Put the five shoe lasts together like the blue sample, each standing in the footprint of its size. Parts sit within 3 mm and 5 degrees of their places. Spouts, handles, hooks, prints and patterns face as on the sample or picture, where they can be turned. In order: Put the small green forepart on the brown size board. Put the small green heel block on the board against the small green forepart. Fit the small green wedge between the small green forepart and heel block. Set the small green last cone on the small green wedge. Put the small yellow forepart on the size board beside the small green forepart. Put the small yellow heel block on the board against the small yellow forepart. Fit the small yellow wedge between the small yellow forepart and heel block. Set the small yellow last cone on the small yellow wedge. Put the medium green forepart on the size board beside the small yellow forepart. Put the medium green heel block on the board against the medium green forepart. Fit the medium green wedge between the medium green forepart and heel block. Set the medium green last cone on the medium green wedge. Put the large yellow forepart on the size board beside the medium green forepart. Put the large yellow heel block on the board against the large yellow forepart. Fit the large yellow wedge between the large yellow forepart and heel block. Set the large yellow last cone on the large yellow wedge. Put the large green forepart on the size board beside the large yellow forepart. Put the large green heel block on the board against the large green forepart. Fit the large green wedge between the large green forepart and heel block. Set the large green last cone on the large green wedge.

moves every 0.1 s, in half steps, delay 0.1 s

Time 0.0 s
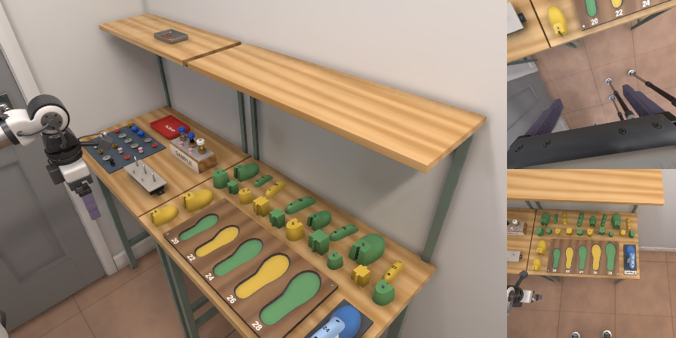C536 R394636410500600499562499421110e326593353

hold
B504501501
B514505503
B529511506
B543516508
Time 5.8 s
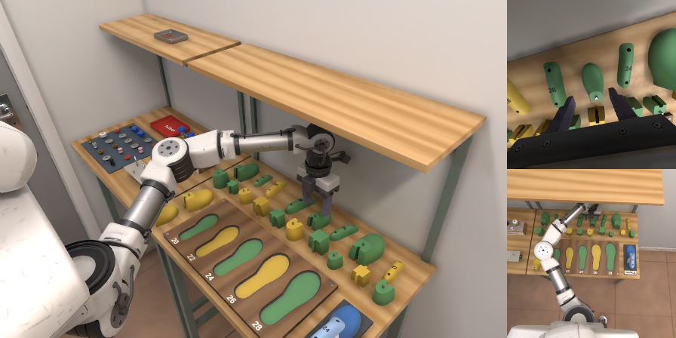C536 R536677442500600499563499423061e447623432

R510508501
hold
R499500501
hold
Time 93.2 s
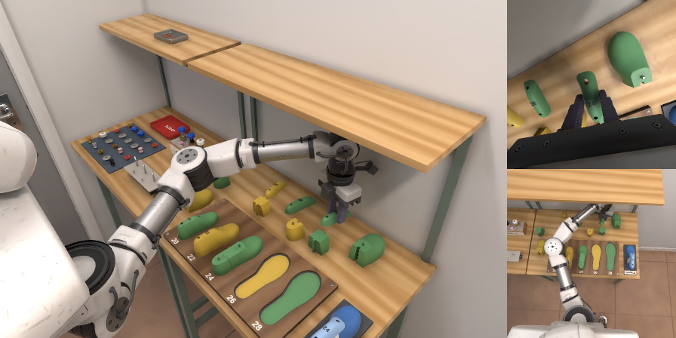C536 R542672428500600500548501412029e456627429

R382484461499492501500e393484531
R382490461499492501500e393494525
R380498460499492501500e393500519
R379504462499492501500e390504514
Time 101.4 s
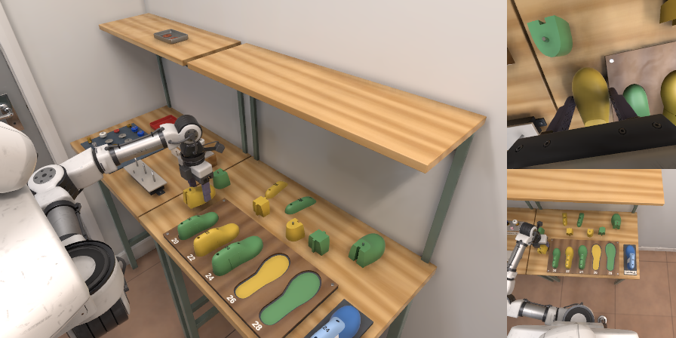C536 R450677464500600499569500427062e370630424

R573432412e538452512
R579444406499498501500e544458515
R579456404e551460516
R579466401500498500500e557462516
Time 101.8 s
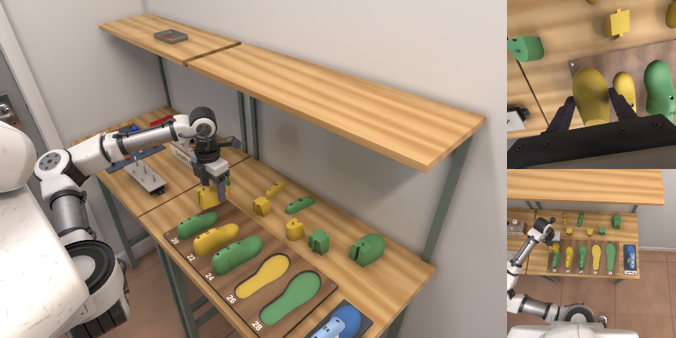C536 R465664445499600500570501428062e379621427

R580476402e561468517
R579488404e567472517
R579498404499498499500e575476517
R579508404e582480515
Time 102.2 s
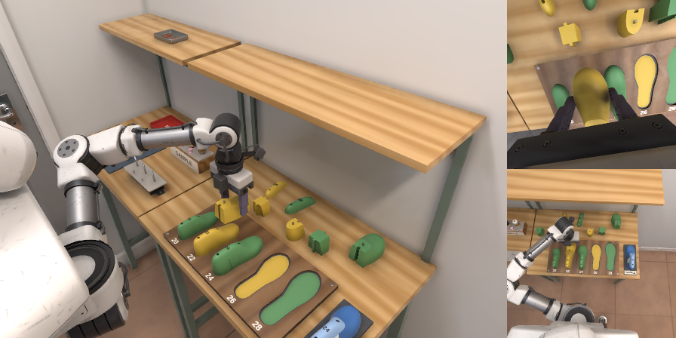C536 R481661425499600500571501429062e393615430

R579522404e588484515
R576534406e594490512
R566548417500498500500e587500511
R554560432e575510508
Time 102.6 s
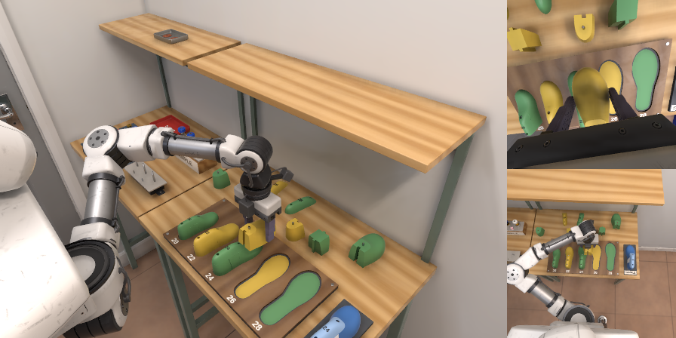C536 R497668407499600500571501430062e411612433

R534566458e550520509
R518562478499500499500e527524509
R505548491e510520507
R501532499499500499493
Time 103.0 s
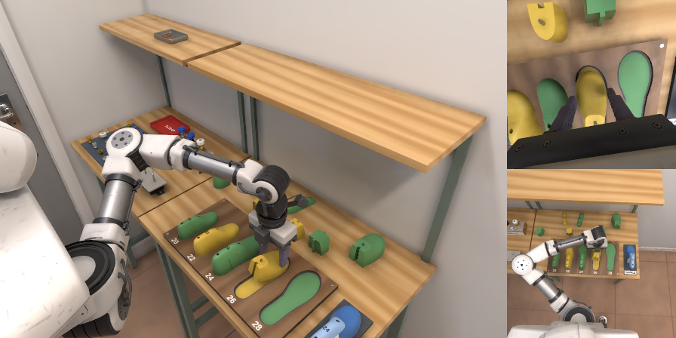C536 R501680401499600500572501430056e419616434

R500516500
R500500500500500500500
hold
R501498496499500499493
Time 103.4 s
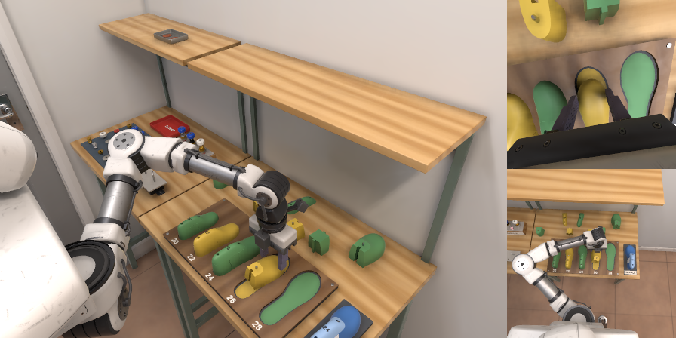C536 R501681401499600501571501430050e419616434

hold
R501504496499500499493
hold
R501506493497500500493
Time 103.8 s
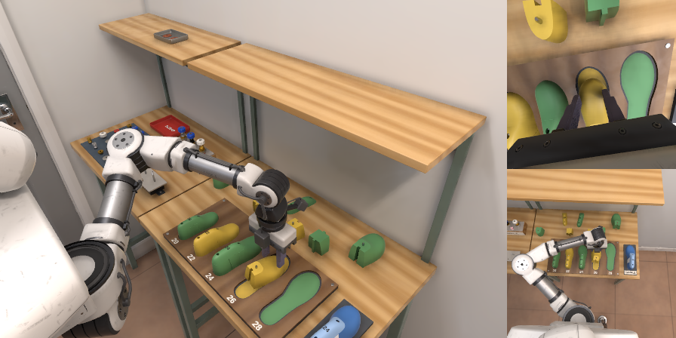C536 R501681401499600501571502430039e419616434

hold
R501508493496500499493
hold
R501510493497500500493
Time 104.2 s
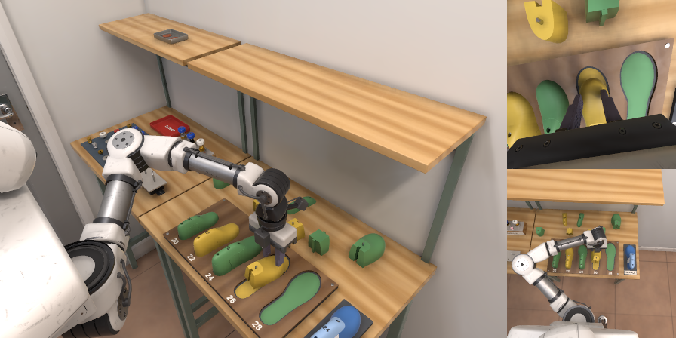C536 R501680401498600501571502430033e419616434

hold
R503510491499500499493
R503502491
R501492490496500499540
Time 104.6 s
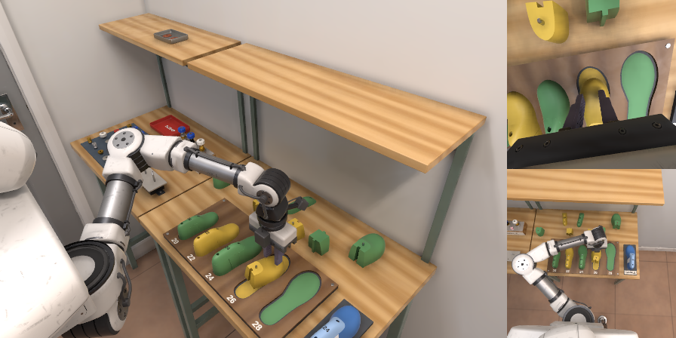C536 R501680402498600502571503430025e419616434

R495482482497508503540
R485472478502518507540
R481470476504522507540
R485476481504520507540e510494498
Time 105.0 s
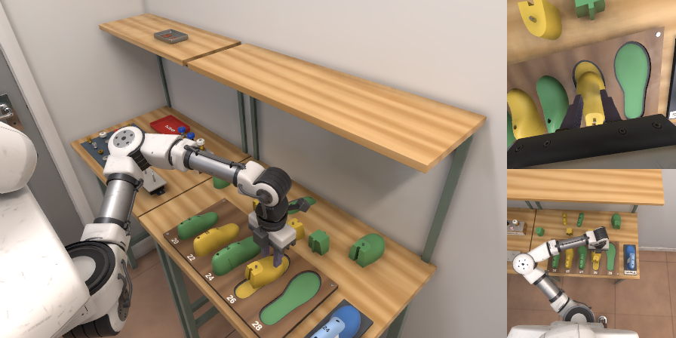C536 R499675397495600503564506423046e421613433

R490488487503512506527e510504501
hold
hold
hold
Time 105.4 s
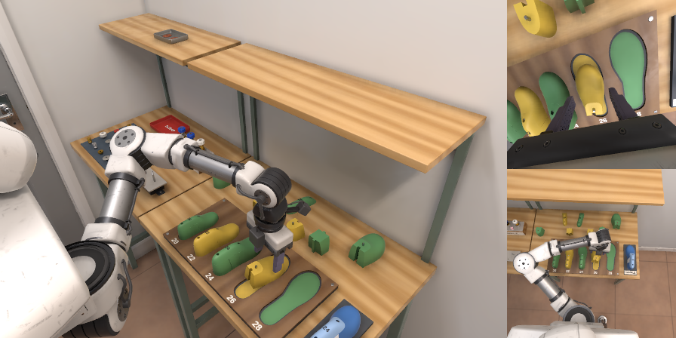C536 R498673396493600505559508420073e422614433

R500500500
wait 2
R499500501503504500500
R499504504503506500500
R499516504
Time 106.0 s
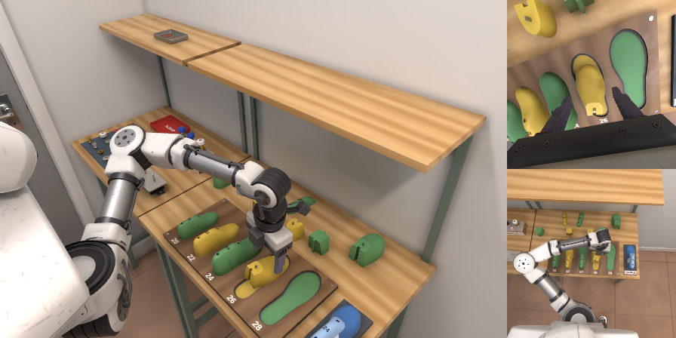C536 R498674396493600506558509419073e422614433

R497530503500502500500
R497538503
R499538501
R499532501
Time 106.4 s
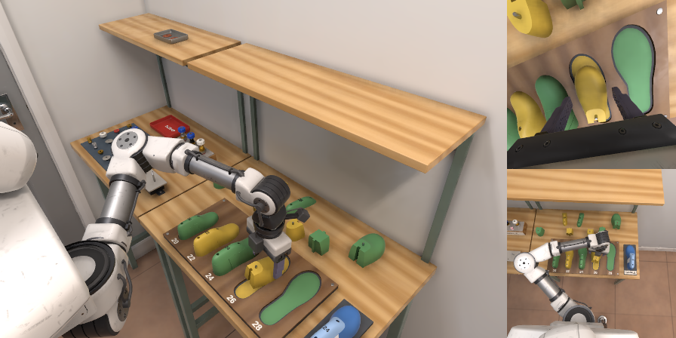C536 R497680397493600506557509418073e422617435

R499526501500500500493
R499518501
R499510501
R500504500
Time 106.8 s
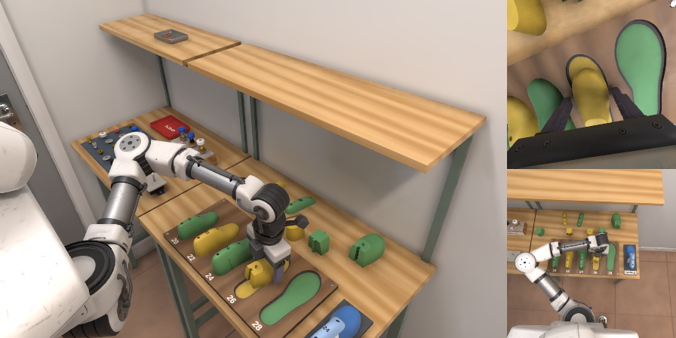C536 R497684397493600506557509418073e422619435

R500502500500500500493
hold
R500500500500500500493
hold
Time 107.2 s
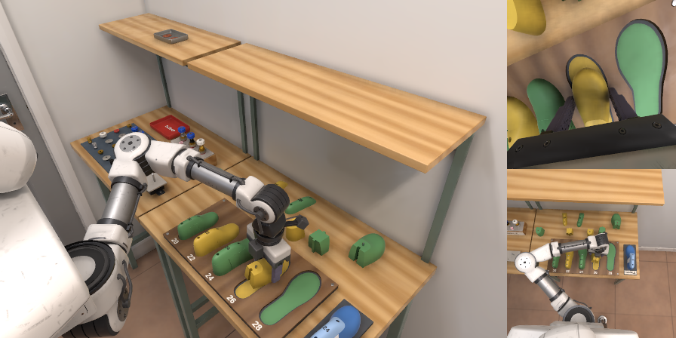C536 R497685397493600506557509418062e422619435

hold
R500500500500500500504
hold
R500492500
R503484503499496499500
R513482510494484494500e490494499
R522486518493474490500e486498500
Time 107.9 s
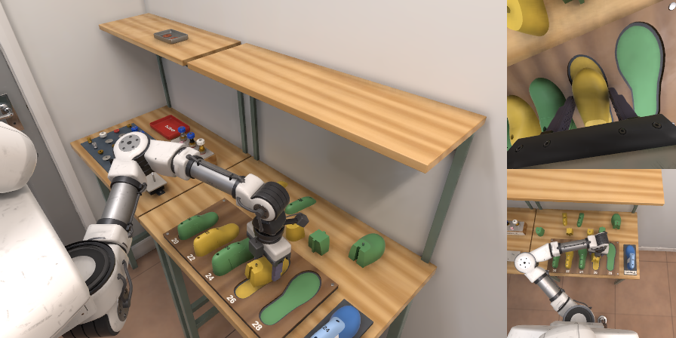C536 R498682398494600504561507421062e421619435

R522492518493474490500e487504502
R517500514494482492500e493508502
hold
R503500503499496499500
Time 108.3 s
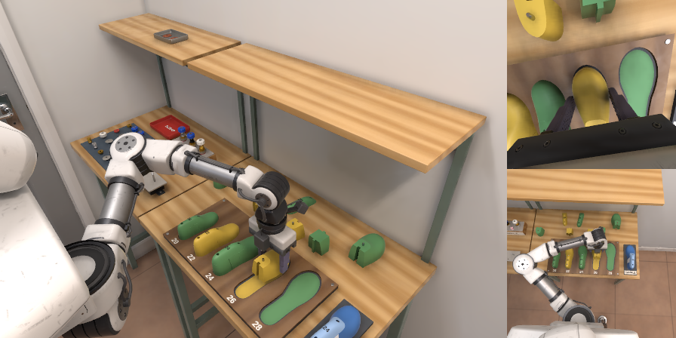C536 R501682401499600500571501429062e419620435

R500498500
hold
R500500500
R500504500
R499510499
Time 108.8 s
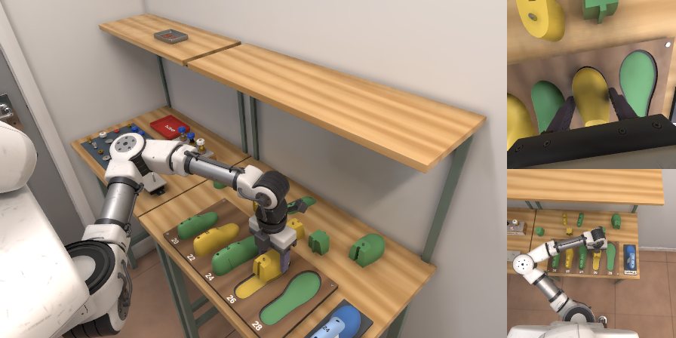C536 R501682401499600500571500430062e419620435

R499514499
R500516500500500500510
R500512500
R500510500
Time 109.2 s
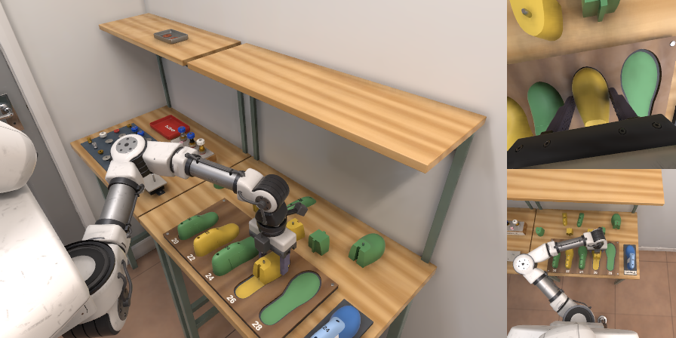C536 R501685401499600500571500430062e419621436

hold
hold
hold
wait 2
R500484500
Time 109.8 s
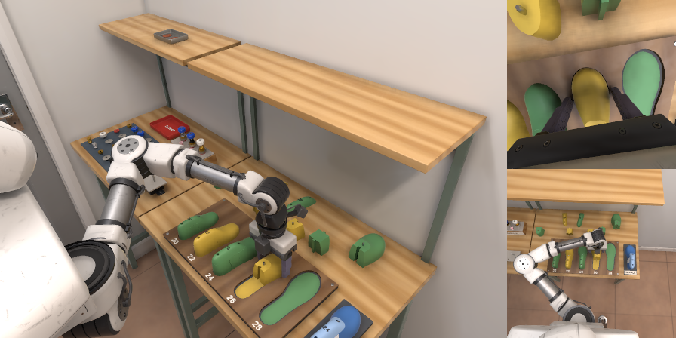C536 R501686401499600500571500430072e419622436

R500468500
R500456500
R503456503500502500493
R507460515501504501500
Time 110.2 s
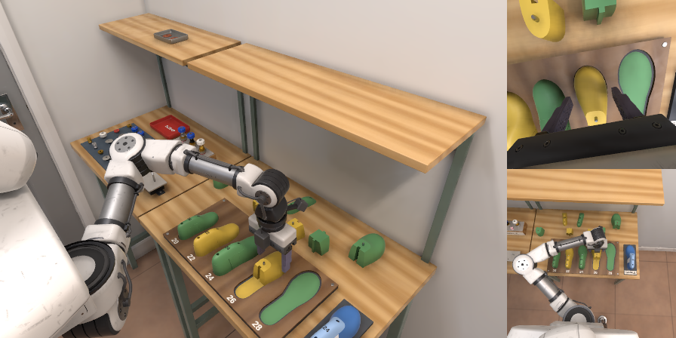C536 R501678401499600500571500430072e419619435

R516468529500506500500e504486496
R531480555500512500500e510496498
R543488574500516500493e520510502
R550496589500520500493e530518504
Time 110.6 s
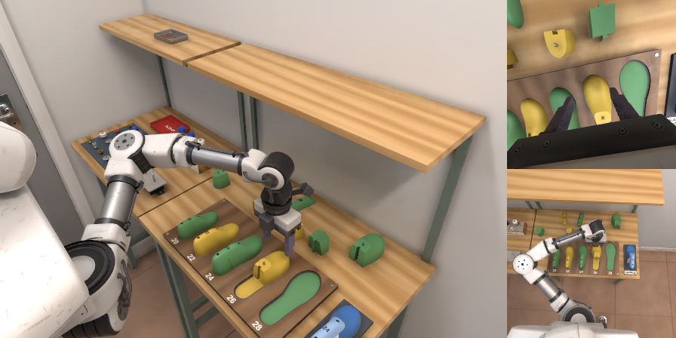C536 R507673411499600500566500424061e421618435

R553500592500520500495e533518504
R547504584500518500500e531516502
R538506567501514499500
R524508545501510499500
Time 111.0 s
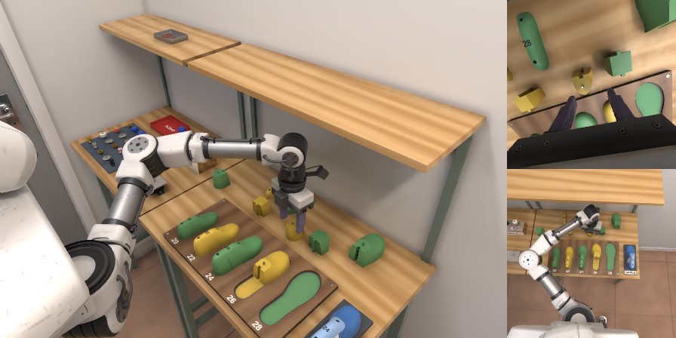C536 R516674427499600499556500417056e428622435

R513506524
hold
hold
R500500500
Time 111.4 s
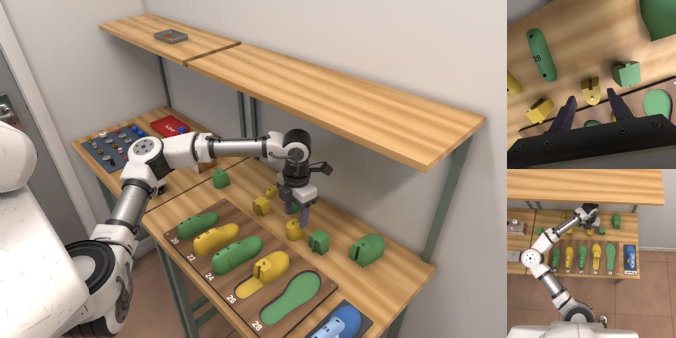C536 R518675430499600499554500416056e429623436

hold
R500502500500500500493
R500512500
R500524500
R500536500
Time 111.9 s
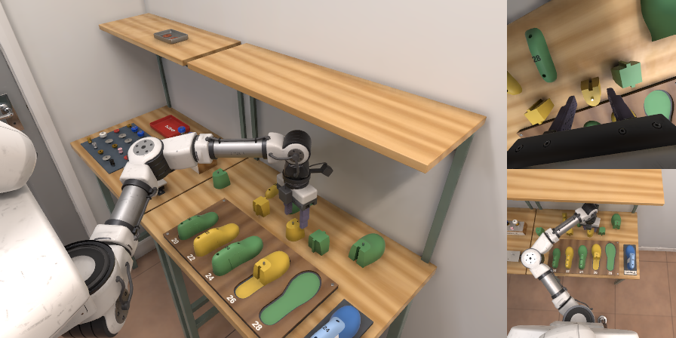C536 R518677431499600499554500416054e429624436

R499540501
R499538501e500514503
R500532500501500501493e499506501
R500522500
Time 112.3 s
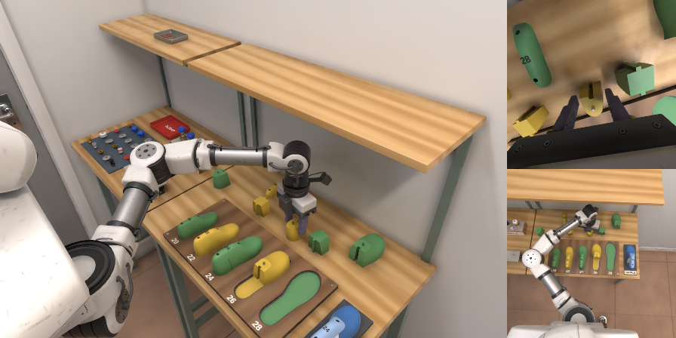C536 R518684431499600500554500416042e429627437

R500512500501500499493
hold
R500504500500500500493
R500504500499500501504
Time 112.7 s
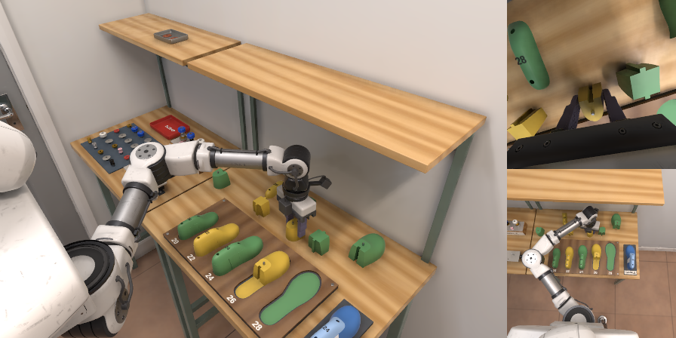C536 R518685431499600501554501416041e429628437

hold
hold
hold
R496494496
R490482487
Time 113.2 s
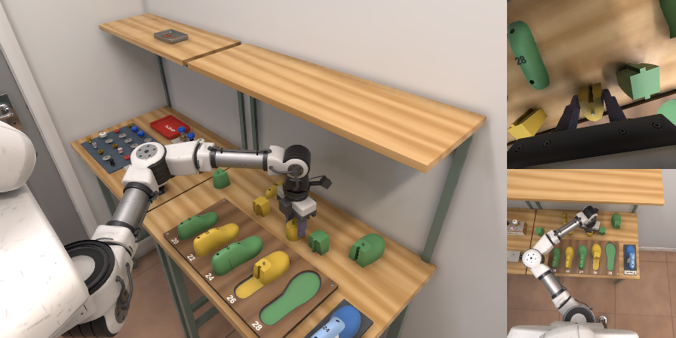C536 R517685430499600500554501416041e428628437

R475452468500498500500
R461426446500496500500e466454492
R443418423500494500500
R432428410500494500500
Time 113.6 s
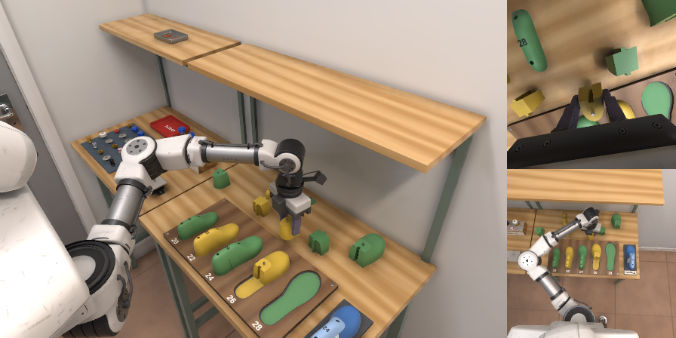C536 R510673420499600501556501417041e422620435

R427446403499494501500e450460488
R426460401499494501500e454464487
R424480400499494501500e459472488
R426500404499494501500e463484492
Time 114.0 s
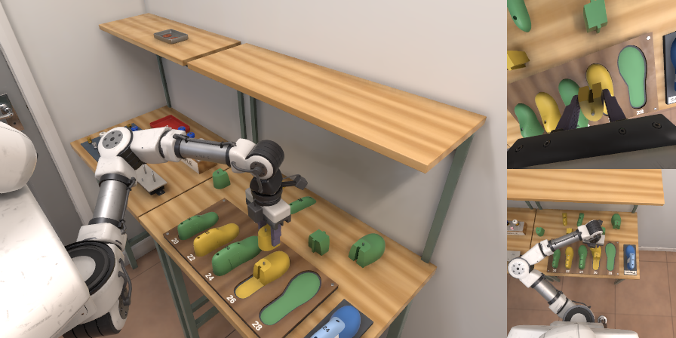C536 R497664403500600501559501419041e415614434

R435524415499494501500e472492495
R448546430497494500500
R466562454
R482568475
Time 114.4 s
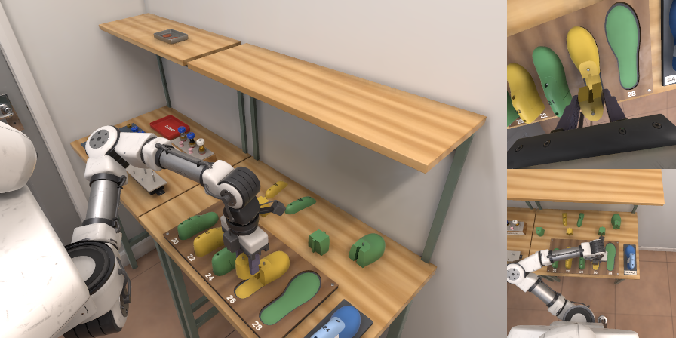C536 R485672386500600500562501422041e408614433

R493554490
R497534497
R500514500
hold
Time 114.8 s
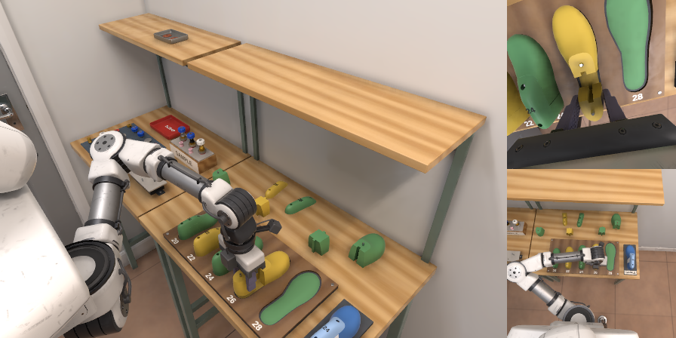C536 R484680385499600500562500422041e409617434

R500500500
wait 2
R501504501
R501508501501500501500
R501512501
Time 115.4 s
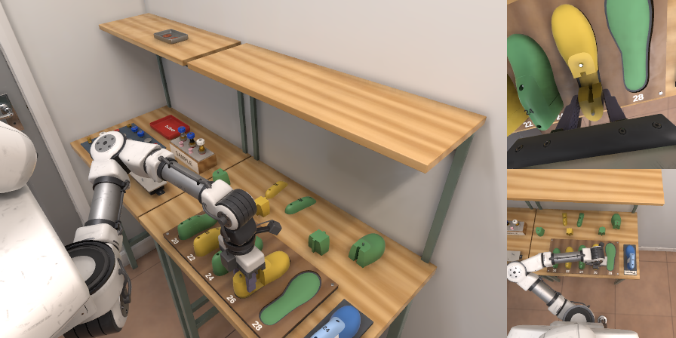C536 R484681385499600500562500422041e409617434

R500512500500500500510e504500498
R500512500e499498499
R500508500e501500499
R500504500
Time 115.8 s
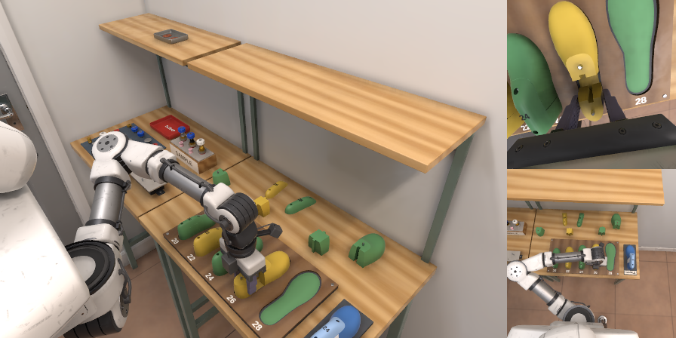C536 R484683385499600500562501422041e409617434

R500504500
hold
hold
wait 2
R500484500
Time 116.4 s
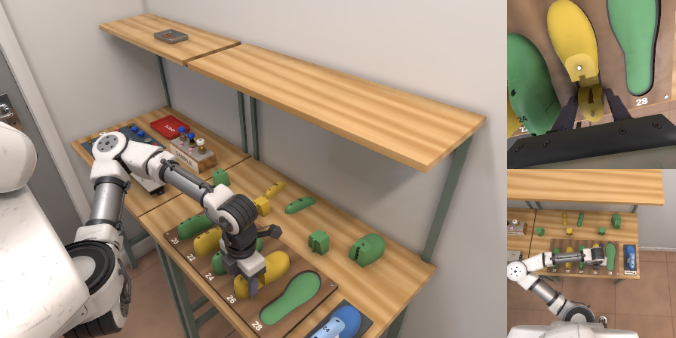C536 R484684385499600500562501422051e409618434

R500468500
R500456500
R501452501500500500505
R502454507
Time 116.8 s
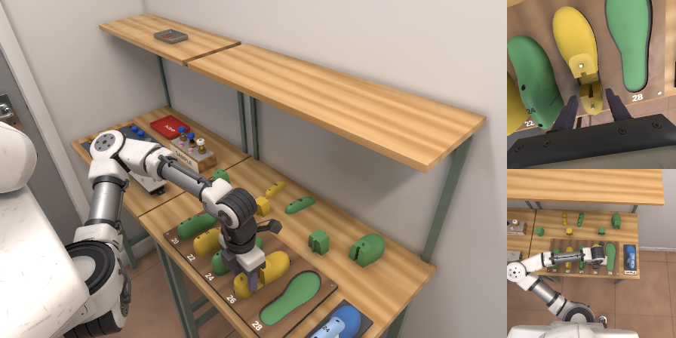C536 R484678385499600500562501422051e409616434

R502460516
R505470541e484492493
R510480568500498500500
R515490594
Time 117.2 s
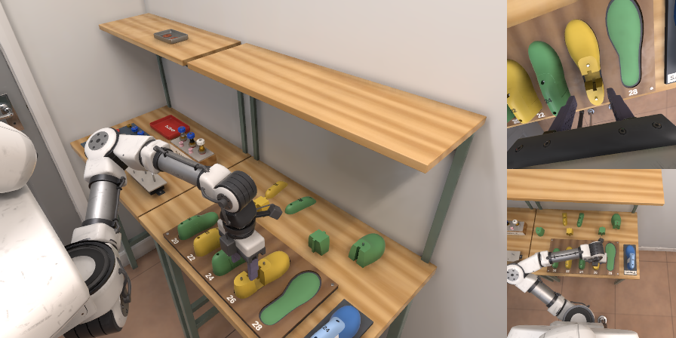C536 R485669391499600500562501422056e405614433

R518498611500498500500
R518504623
R518508626501498501500e490518504
R518514626e499516504
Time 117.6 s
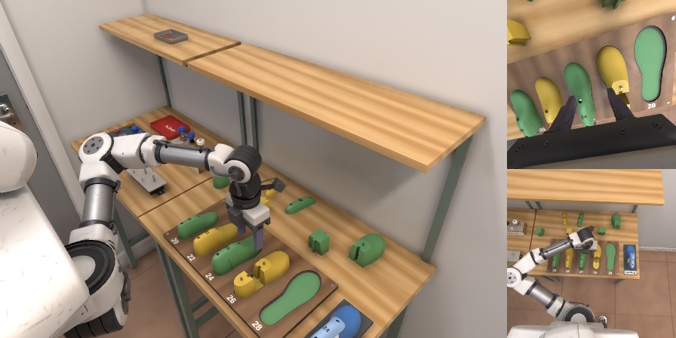C536 R488669414499600499563500422056e401619434

R520516624501498499500e506518506
R520520624501498499500e511522508
R518520623e520518508
R516520607501498501500
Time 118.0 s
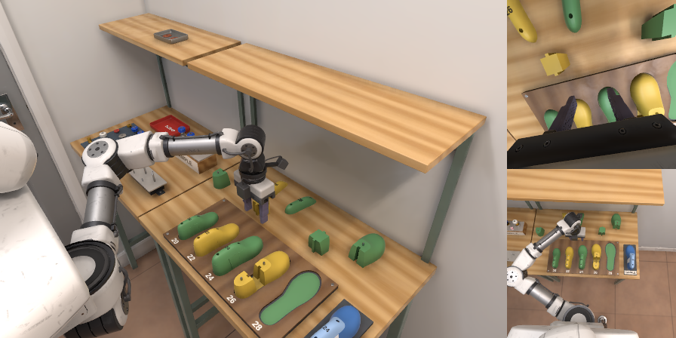C536 R492673439499600499564500423056e404623435

R515518586
R510514556501498499500
R505512530
hold
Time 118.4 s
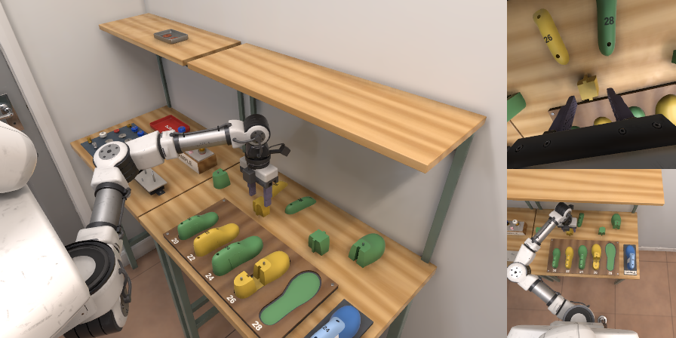C536 R494676454499600499565500424056e407626436

R501502501
hold
hold
R500518500500500500493
R500536500
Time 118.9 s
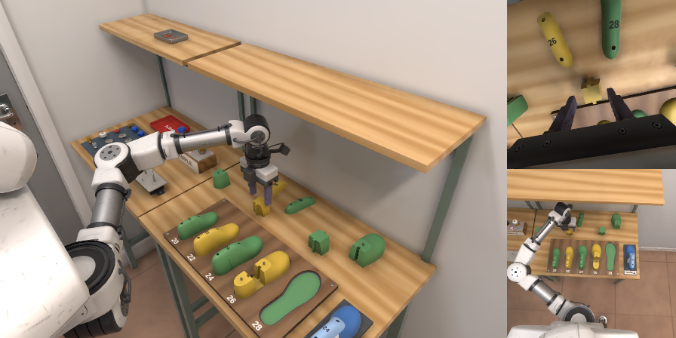C536 R494677455499600500565500424056e407627437

R500544500
R501534501e499510501
R503522500501500501493
R500512500
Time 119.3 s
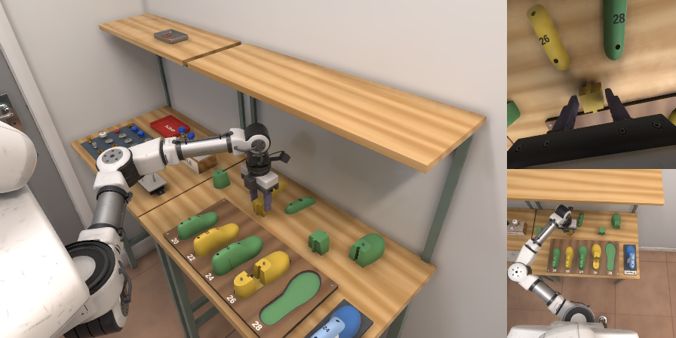C536 R494684455499600499565500424043e407630437

R500506500500500500493
hold
hold
R500502500
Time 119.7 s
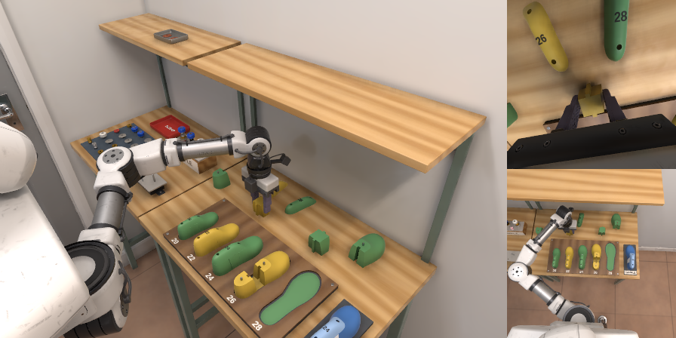C536 R494685455499600500565501424041e407630437

R500502500500500500493
R500500500500500500504
R500492494
R498480484
R498458462
R496442435
R494438411500502500500e487462490
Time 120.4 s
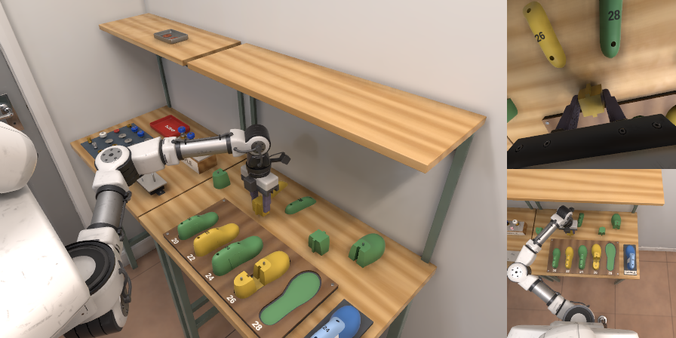C536 R494680450499600500565501424041e405627436

R494446394500504500500e488460489
R491456386e493464490
R490464383499504501500e500470492
R490472383e504474493
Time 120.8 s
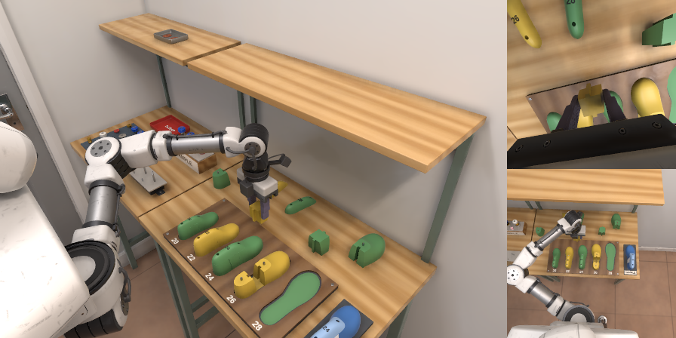C536 R492669429499600501564501423041e404619434

R492480381497504500500e511476494
R492488381e518478495
R491498386500504500500e525480497
R492508398e527484498
